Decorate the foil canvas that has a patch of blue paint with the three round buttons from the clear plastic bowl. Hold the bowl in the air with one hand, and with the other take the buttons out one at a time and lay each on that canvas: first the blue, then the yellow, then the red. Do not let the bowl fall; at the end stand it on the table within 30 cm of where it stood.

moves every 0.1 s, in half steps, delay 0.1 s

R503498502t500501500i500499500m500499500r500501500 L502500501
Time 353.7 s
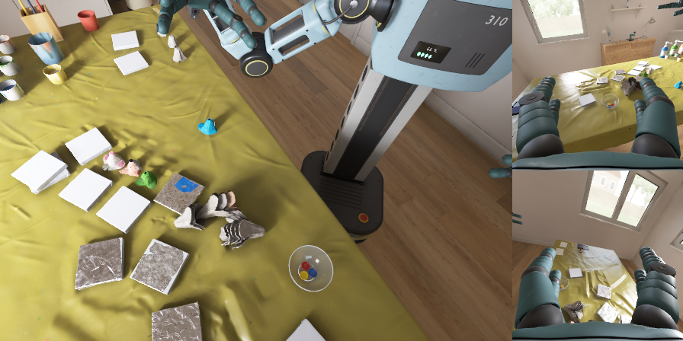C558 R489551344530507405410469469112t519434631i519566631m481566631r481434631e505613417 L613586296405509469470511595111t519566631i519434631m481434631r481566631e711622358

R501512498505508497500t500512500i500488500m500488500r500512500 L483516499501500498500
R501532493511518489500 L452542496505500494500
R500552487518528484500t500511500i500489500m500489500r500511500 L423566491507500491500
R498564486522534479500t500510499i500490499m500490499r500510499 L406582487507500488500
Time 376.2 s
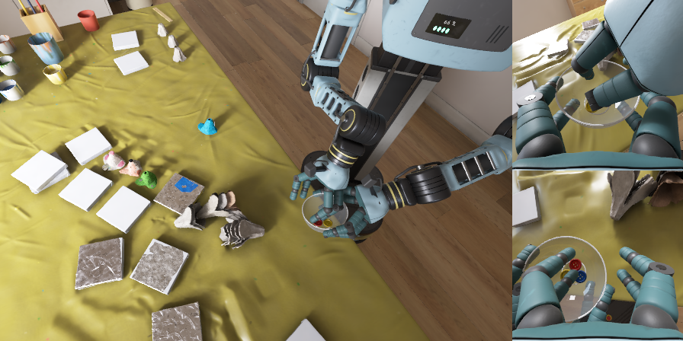C558 R540645318466585460448519584059t519462631i519538631m481538631r481462631e552624412 L548644312412546486495520598093t518555632i519445632m481465631r481535632e665617353

hold
hold
Rr500499501
hold
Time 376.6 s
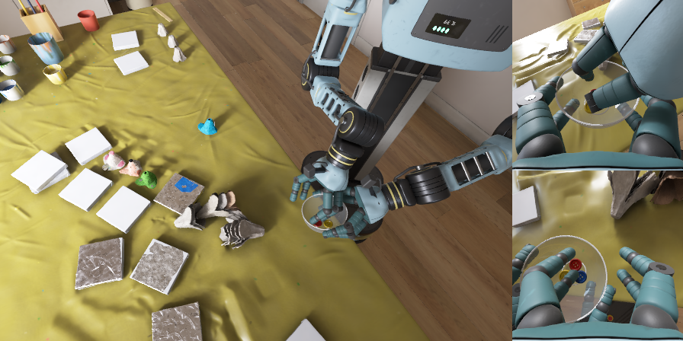C558 R540646318467585459449520584059t519462631i519538631m481538631r481463630e552624413 L548644312412546486495520598093t518555632i519445632m481465631r481535632e665617353

hold
R500502503
R501502506r500498501
R501504508
R501504511
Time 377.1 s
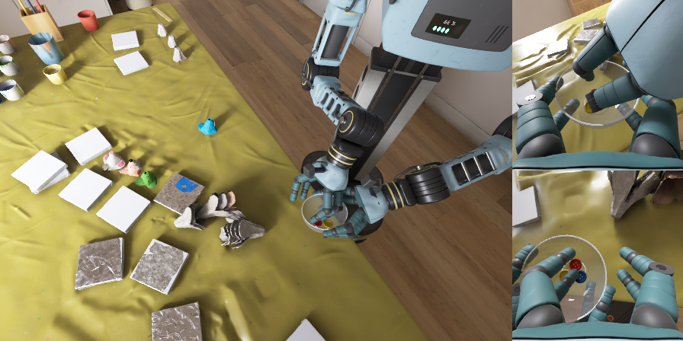C558 R540645318467585459449520584059t519462631i519538631m481538631r481462631e552624413 L548644312412546486495520598093t518555632i519445632m481465631r481535632e665617353

hold
R501502508
R501496506r500501500
R501494506r500502500 L502496501499500502500
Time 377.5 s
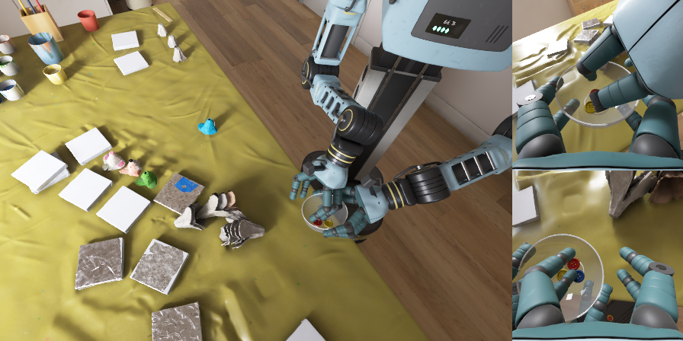C558 R540646319467585459449520584059t519462631i519538631m481538631r481459631e552624414 L548644312412546486495520598093t518555632i519445632m481465631r481535632e665617353

R501492506496500502500r500503500 L503496500494502501500
R502492507490502500500r500504500 L504498498487504500500
R503492505480504500500e517500534 L505498497478506498500
R505494507473506499500r500505500e536498548 L505498497471506498500
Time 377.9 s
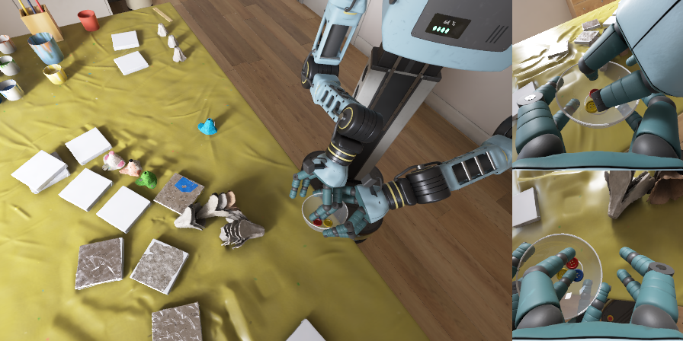C558 R540645320466584457450523583059t519462631i519538631m481538631r481459631e553624416 L548644312412545485496524597093t518555632i519445632m481465631r481535632e666617353

R507500511467508497500r500506500e553496562 L505496494466508498500
R507504513464510497500e564490571 L505496494464510497500
R508508516463510499500r500507500e568486572 L505496494464510497500
R508510516466508498500r500508499e569480567 L505496494466508498500
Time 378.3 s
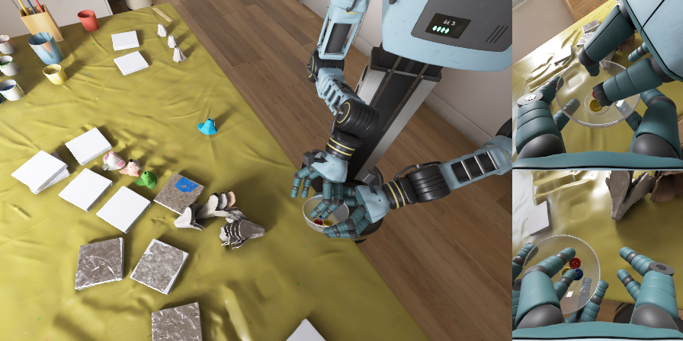C558 R540644321466576445454538580059t519462631i519538631m481538631r481459631e562623426 L549643311412544481501540592093t518555632i519446632m481465631r481535632e667616352

R506510518474506500500r500509499e560480553 L505496497473506499500
R504506518483504499500e549482538 L504496498481504498500
R501498518r500510499e539486525 L503496500490502500500
R498488519e532490515
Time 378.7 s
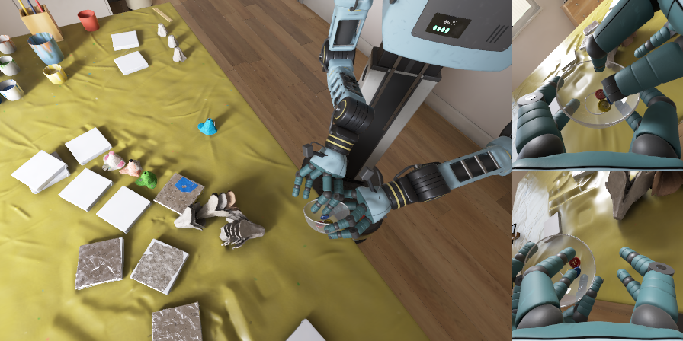C558 R541645323464568436458550576059t519462631i519538631m481538631r481464631e570620434 L549643310412541478504553585093t518555632i519446632m481465631r481535632e668616351

R495468519r500502500e521494509
R494452521r500496501e512496507 Lt501490501i499515502m499516498r499484498
R495454516r500495501e503498505
R496468512
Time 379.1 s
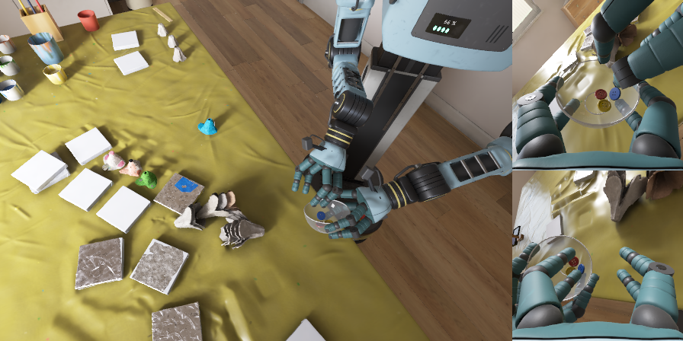C558 R540641326464567435457550576059t519462631i519538631m481538631r481465631e572619435 L549643310412541478504554584093t519555632i519446632m481465632r481535632e669616351

R498482506
hold
R502496501499500502500r500499500
R502498501
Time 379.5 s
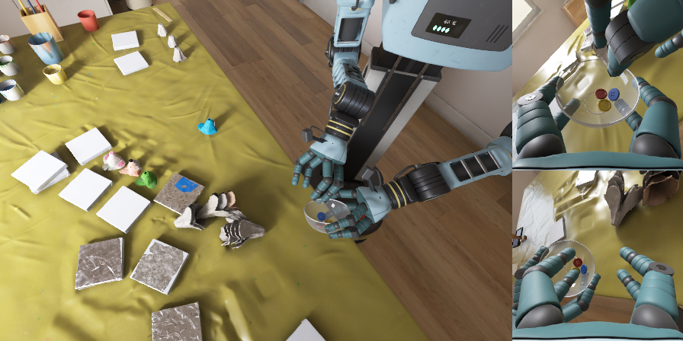C558 R540638326464567435457550576059t519462631i519538631m481538631r481463631e572619435 L549643310412541478504554584093t519555632i519445632m481465632r481534632e669616351

hold
hold
hold
hold
hold
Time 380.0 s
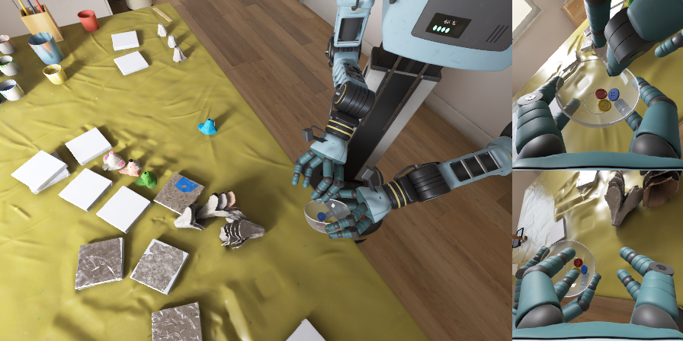C558 R540638326464567435457550575059t519462631i519538631m481538631r481462631e572619436 L549643310412541478504554584093t519555632i519445632m481465632r481534632e669616351

R499500502
hold
hold
hold
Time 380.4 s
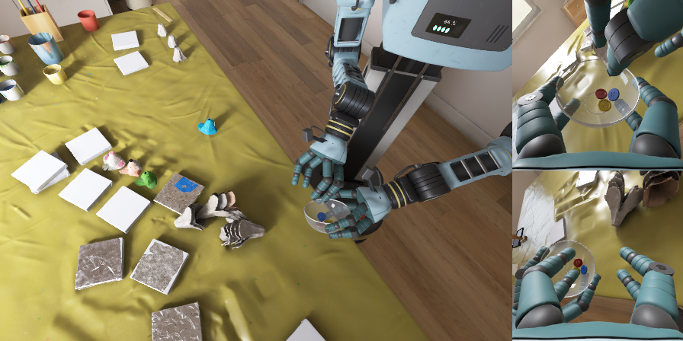C558 R540638326464567435457550575059t519462631i519538631m481538631r481462631e572619436 L549643310412541478504554584093t519555632i519445632m481465632r481534632e669616351

hold
R504496498505488507500t500512500i500488500m500488500r500512500 L500498500498504499500
R508492496509474512500 L500498500497506500500
R511490493512462517500t500512500i500488500m500488500r500512500 L500498500496508499500
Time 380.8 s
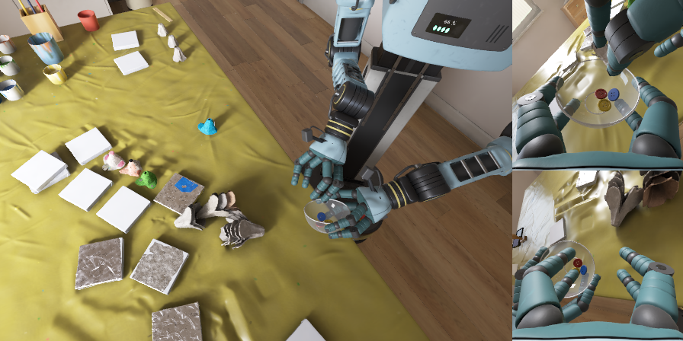C558 R540638326465567435455548575050t519467631i519533631m481533631r481467631e570619435 L549643310412541479505554584093t519555632i519445632m481465632r481534632e669616350

R511488493514458518500t500512500i500487500m500487500r500513500 L500498500496508499500
R511488493514456518500t500512500i500487500m500487500r500513500e429508493 L500498500496508499500
R509488492514456518500t500504499i500496499m500496499r500504499e427506489 L500498500494510501500
R510488490514456521500t500508497i500487496m500487496r500513496e427506486 L500498500494510501500
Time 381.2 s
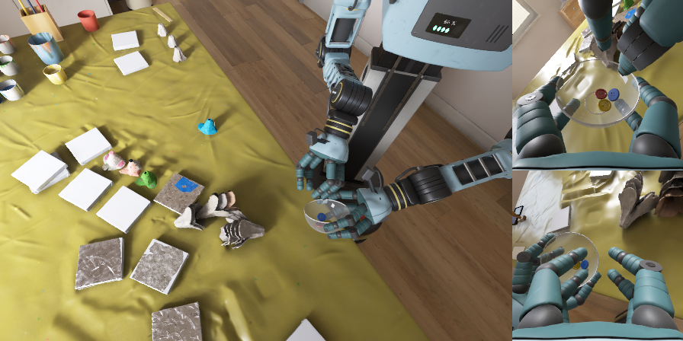C558 R542636325474569433432537564019t519483631i519518631m481518631r481482631e561620435 L549643309411541482509556582093t519555632i519445632m481465632r481534632e669614347

R510490490514456521500t500504500i500495500m500495500r500505500 L500498500494510501500
R511490489514456521500t500509497i500486495m500486495r500514495 L500498500496510499500
R513492487514456518500t500516493i500476488m500476488r500524488 L500498500496510499500
R511494486514456518500t500502500i500496499m500496499r500504499 L500498500496510499500
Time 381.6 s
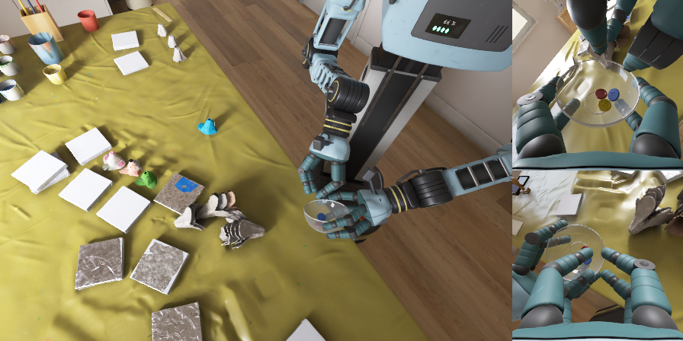C558 R543635323481571433417525550003t519489629i519509629m481509629r481491629e551621432 L549643309410541485513558580093t519555632i519445632m481465632r481534632e670612343

R511498483514456518500t500506498i500491496m500489495r500511495 L500496500494510501500
R511498483515456520500t500494504i500509505m500508504r500492504 L500496500494510501500e503476470
R512500481515456520500i500509504 L500496500494510501500e503472464
R512500481515456520500t500495502 L502498501496510499500e501468463
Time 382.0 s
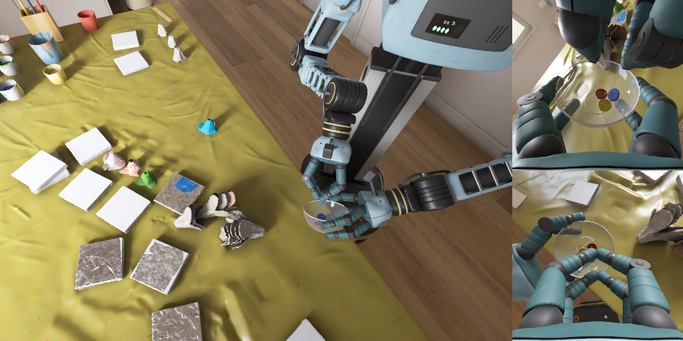C558 R545635320489575435406513531000t519490630i519507629m481508629r481492629e542620427 L549643309409540489517560578093t519555632i519445632m481465632r481534632e670609339

R512500481514456518500 L502498501496510499500e501468463
R512502481514458518500m500501500 L502498501496510499500e499466466
R512502481514460518500 L501498498496508499500e498468468
R508500486510470513500 L503498500496506499500
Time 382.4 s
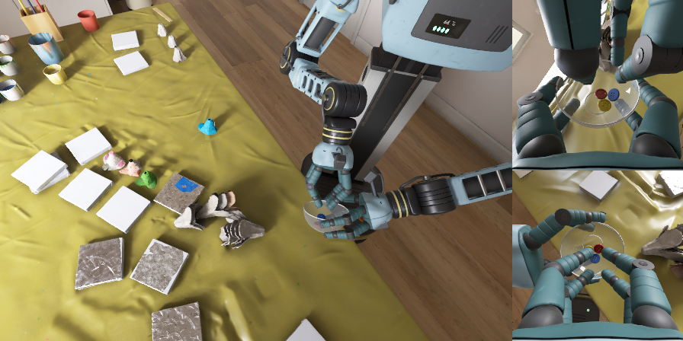C558 R547635317496579439400501509010t519487631i519513631m481513631r481487631e535619420 L548643309409541492521562575093t519555632i519445632m481465632r481534632e671604334

R506498492505480509500
hold
hold
R502498501
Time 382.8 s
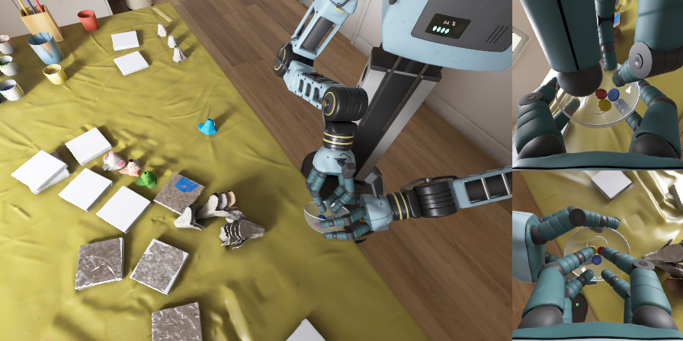C558 R548635316498581441400496497010t519487631i519513631m481513631r481487631e532618418 L549643309409541494523563574093t519555632i519445632m481465632r481534632e671602333

hold
hold
R503520487499494504500
R504538472501490508500
R503544467500490510500
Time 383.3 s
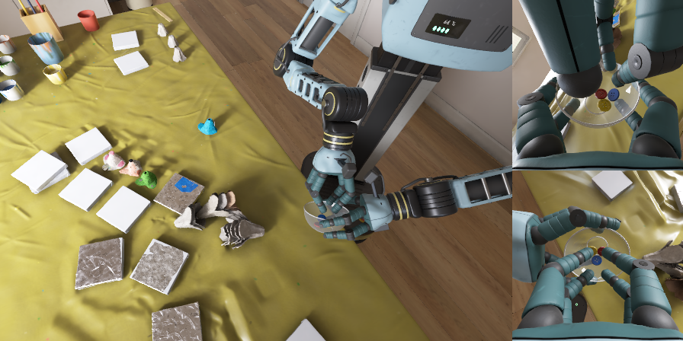C558 R548637314498581441400494495010t519487631i519513631m481513631r481487631e532618417 L549643309409541494523563574093t519555632i519445632m481465632r481534632e671602332

R502540471
R502526481500496503500 L502498501
R501518488
hold
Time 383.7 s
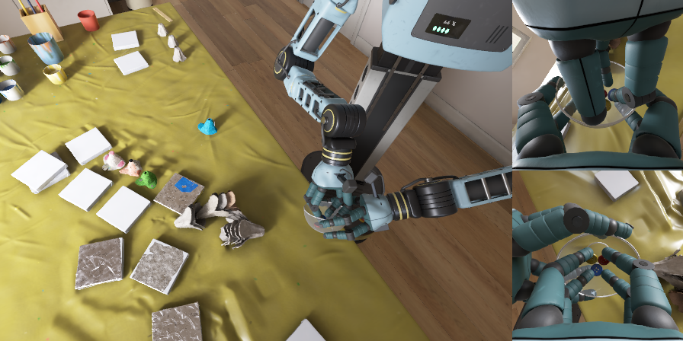C558 R548643310498581441401491492010t519487631i519513631m481513631r481487631e533619414 L549643309409541494523563574093t519555632i519445632m481465632r481535632e671602333

hold
hold
hold
Rt500504500i500495500m500496500r500505500
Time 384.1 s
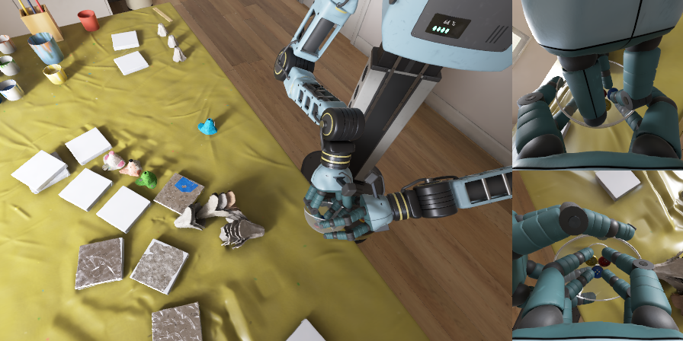C558 R548643309498581441401492492010t519487631i519513631m481513631r481487631e533619414 L549643309409541494523563574093t519555632i519445632m481465632r481535632e671602332

hold
Rt500504500i500495500m500496500
Rt500504500i500495500m500496500r500505500
Rt500504500i500495500m500500499r500499500
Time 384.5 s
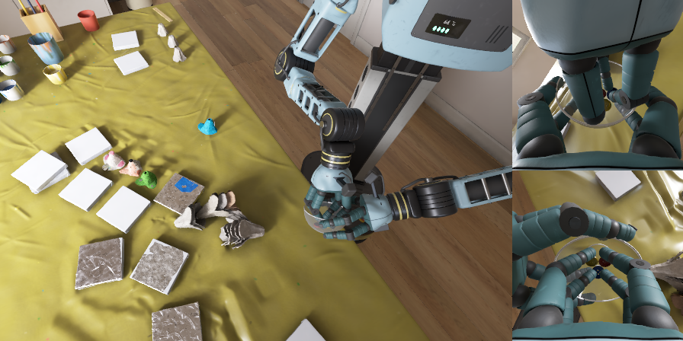C558 R548643309498581441401492492001t519491631i519509631m481511631r481490631e533619414 L549643309409541494523563574093t519555632i519446632m481465632r481535632e670602332

Rt500504501m500500499r500499500
Rt500502499i500496498m500494498r500506498
Rt500504497i500491495m500489496r500511496
Rm500488496
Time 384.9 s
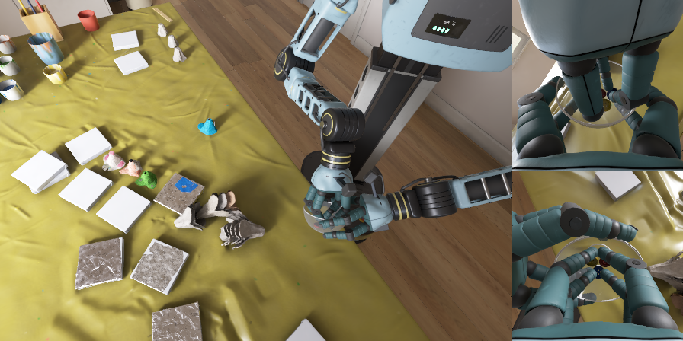C558 R548643309498581441401492492000t519493631i519506631m481511631r481491631e533619414 L549643309409541494523563574093t519555632i519446632m481465632r481535632e670602333

Rt500502498i500495497m500492497r500507497
Rt500501500i500497499m500493498r500506498
hold
Ri500497499
R502498504t500501499i500497498e494496501
R502492507t500502499e492496504
R503482515
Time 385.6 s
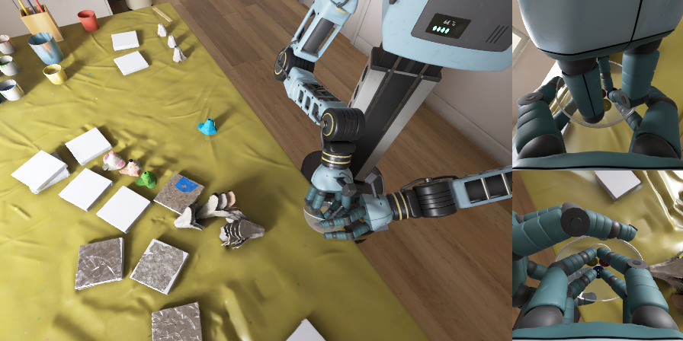C558 R548643310498581441401491492000t519492631i519506630m481511632r481491632e532618414 L549643309409541494523563574093t519555632i519446632m481466632r481535632e670602333

R503468525
R503454535 Lt499490501i501515501m501515497r501485497
R503448538
R504454534
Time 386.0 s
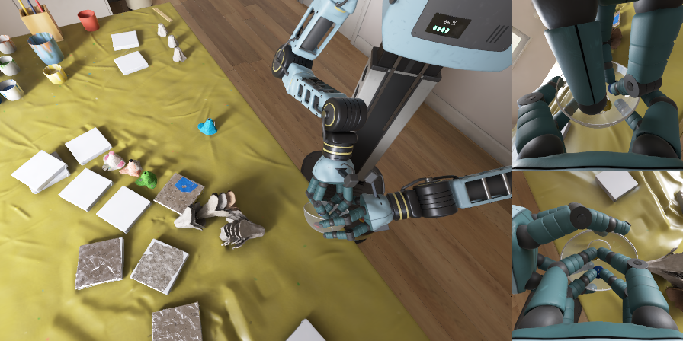C558 R548637314498581441401492492000t519493630i519506630m481511632r481491632e531618416 L549643309409541494523563574092t519554631i519446632m481465632r481534632e671602332

R503468522 Li501515502m501516498r501485498
Lt499491502i501515502m501516498r501485498
Li501515502m501516498r501485498
R502496504 Li501515502m501516497r501485497
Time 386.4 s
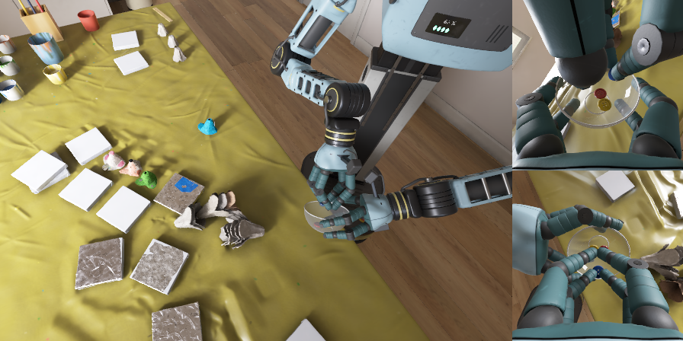C558 R548634317498581441401492492000t519493630i519506630m481511632r481491632e530617417 L549643309409541494523563574093t518555632i519446632m481465632r481534632e671602332

Li501515502m501515497r501485497
hold
hold
R470486515500506500500
R438478527498514499500
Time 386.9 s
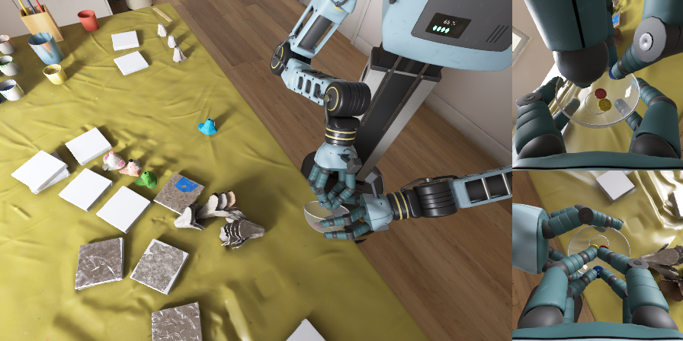C558 R548633317498581441401492492000t519493630i519506630m481511632r481491632e530617418 L549643309409541494523563574093t518555632i519446632m481465632r481534632e671602332

R398478532497526498500
R374490528498534496500e476482540
R360500523498536496500
R353506519500534497500 L502498501502498501500
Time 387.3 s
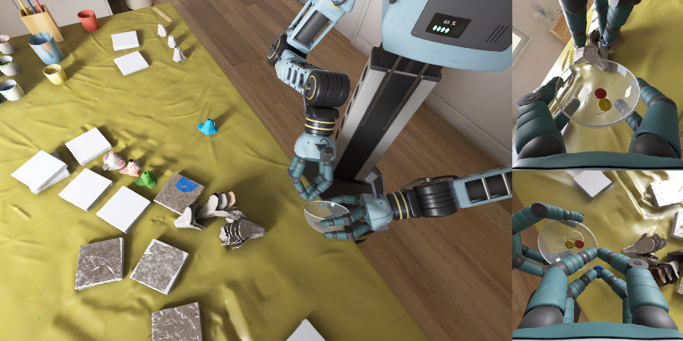C558 R530631321491581441400494507000t519493630i519506630m481511632r481491632e527615424 L549643309409541494523563574093t518555632i519446632m481465632r481534632e671602332

R351508518498532499500 L502500504512494501500
R351510518498532499500 L502500507523488503500
R350510517498532499500 L504502508530482503500
R350510517498530499500e478488498 L504502508535478504500
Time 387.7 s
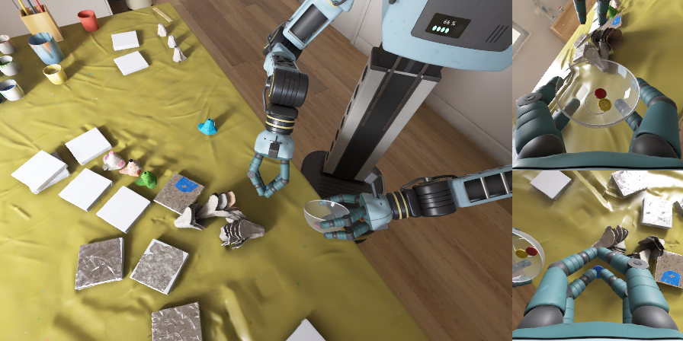C558 R507633324483581443403496524000t519493630i519506630m481511632r481491632e525613427 L549643309409541493519556580093t518555632i519446632m481465632r481534632e671604334

R350510517498530499500e475486490 L504502508536478506500
R350510517498530499500e471486485 L504502508536478506500
R350510517498534499500e474488477 L504502508536478506500
R351514518500534497500e475488470 L504502508536478506500
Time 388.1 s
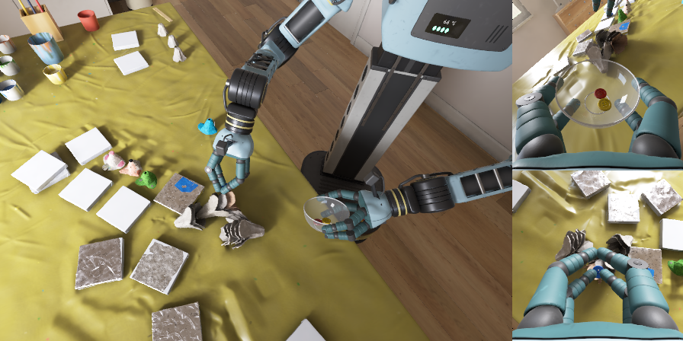C558 R483635326475581446408498539000t519493630i519506630m481511632r481491632e521611426 L549644310409540490507540591093t518555632i519446632m481465632r481534632e671608339

R354522518500534497500e473486466 L503502510536478506500
R358534519500530497500 L503502510536480506500
R374562515498524499500 L502500507526484505500
R398586514500518500500
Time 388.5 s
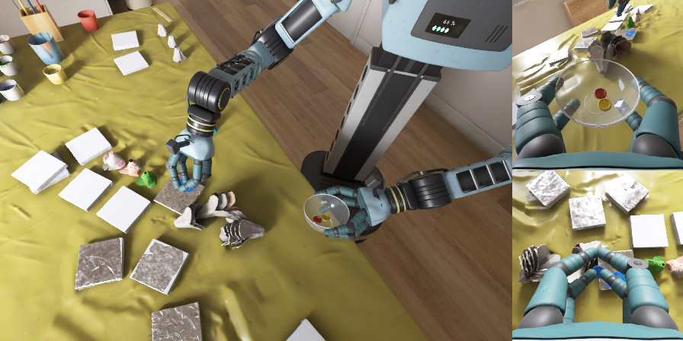C558 R460640328469581450415500553000t519493630i519506630m481511632r481491632e517609420 L549644311409540488496522598093t518555632i519446632m481465632r481534632e671612344

R427590512499512502500
R453578509499510502500
R472552506 L502498501500500500500
R488532503
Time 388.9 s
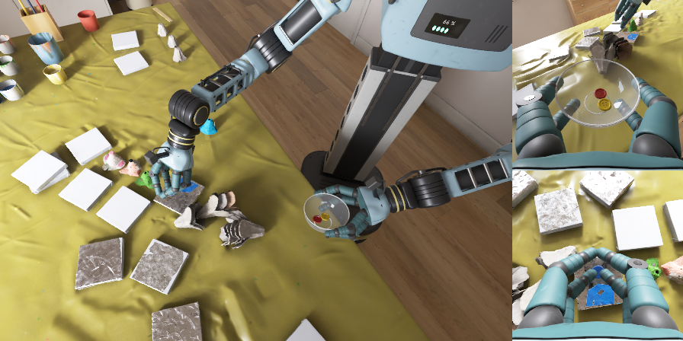C558 R450652329466581452419501558000t519493630i519506630m481511632r481491632e517609416 L549644311409539487494519598093t518555632i519446632m481465632r481534632e671613345

R496516502
hold
hold
hold
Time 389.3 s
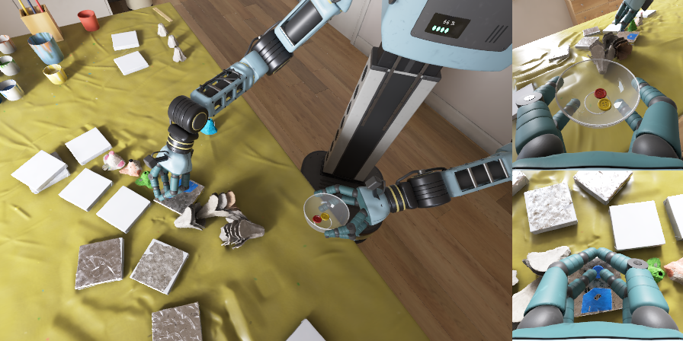C558 R449655330466581452419500558000t519493630i519506630m481511632r481491632e517609416 L549644311409539487494519598093t518555632i519446632m481465632r481534632e671613345

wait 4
R503496500
hold
hold
hold
R503500502
R506504502
R506508502
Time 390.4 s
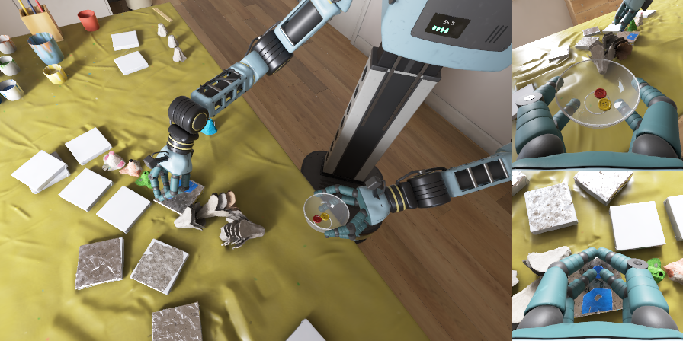C558 R450655329466581452419500558000t519493630i519506630m481511632r481491632e517609416 L549644311409539487494519598093t518555632i519446632m481465632r481534632e670613345

R507510501
R507512501
R509512502
R509510502
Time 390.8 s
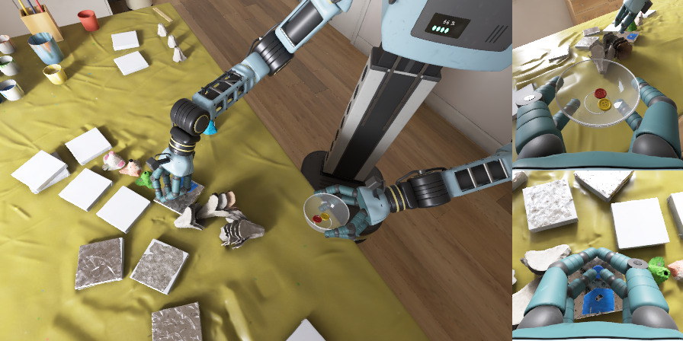C558 R451657329466581452419500558000t519493630i519506630m481511632r481491632e518610415 L549644311409539487494519598093t518555632i519446632m481465632r481534632e670613345

R506508502
R504506501
R503506500
R503506500 Lt501490501i499515502
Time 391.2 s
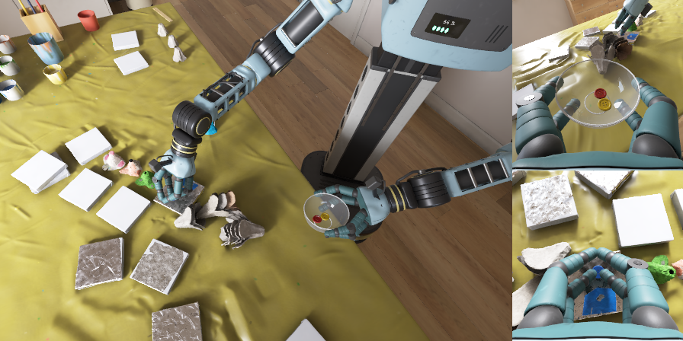C558 R451658329466581452419500558000t519493630i519506630m481511632r481491632e518610415 L549644311409539487494519598093t518555632i519446632m481465632r481534632e670613345

R502506501
R502506501
R503506502
R502498501
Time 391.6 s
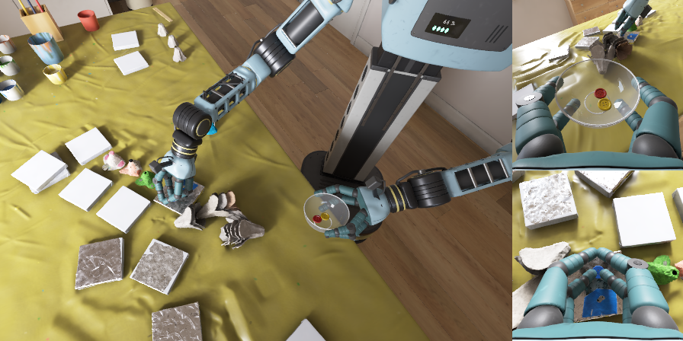C558 R451659329466581452419500558000t519493630i519506630m481511632r481491632e518610415 L549644312409539487494519598092t519554631i519445632m481466632r481534632e670613345

hold
hold
R502498501
hold
